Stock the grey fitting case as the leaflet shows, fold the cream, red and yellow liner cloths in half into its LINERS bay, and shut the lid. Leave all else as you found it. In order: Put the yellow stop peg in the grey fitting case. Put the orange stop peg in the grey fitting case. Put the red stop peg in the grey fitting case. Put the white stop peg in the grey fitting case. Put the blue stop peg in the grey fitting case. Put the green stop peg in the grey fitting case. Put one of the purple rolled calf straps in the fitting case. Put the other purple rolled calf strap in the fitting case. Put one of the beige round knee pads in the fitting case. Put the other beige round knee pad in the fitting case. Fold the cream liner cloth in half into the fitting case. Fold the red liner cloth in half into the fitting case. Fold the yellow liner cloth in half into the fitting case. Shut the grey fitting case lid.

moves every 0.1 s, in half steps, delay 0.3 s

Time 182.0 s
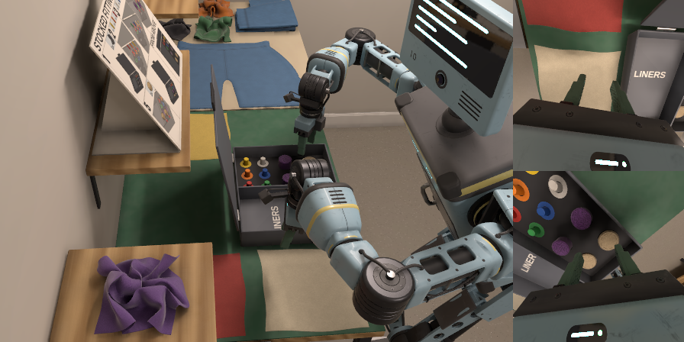C542 R543756559500600499547500588058e584704625 L523748462483598501507500600046e561700390

R467498473500482500500
R479500484
hold
R500500500
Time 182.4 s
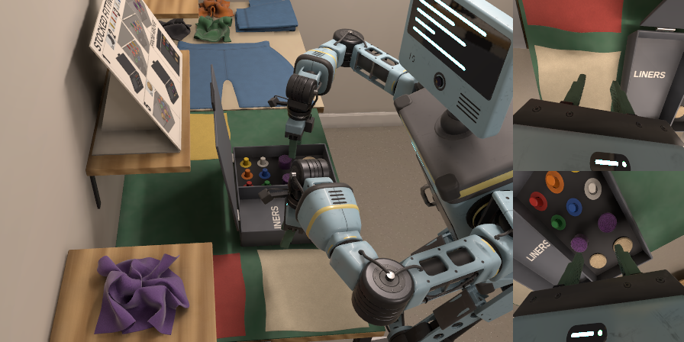C542 R534753551500600500529500596058e574702618 L523748462482598501507500600046e561701390

hold
hold
R491500479501496502495 L515500496500498500496
R484500459501494502500 L528500493500498497500
